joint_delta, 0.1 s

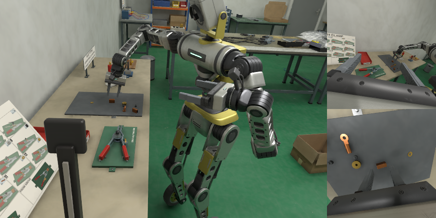R joints 68 90 -91 121 -114 67 -24, 341 -410 56, 17 -11 -98, 87 -46 20, 44. L joints 4 33 40 129 -63 84 -30, 332 241 346, 41 -91 -7, -91 -41 2, 110. Torso joints 463. Base. Camera 802 755 648, -51 -72 -48, -83 55 6

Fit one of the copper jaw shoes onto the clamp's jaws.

R501457508410608528416500 L500500500500500500500500 B500500500
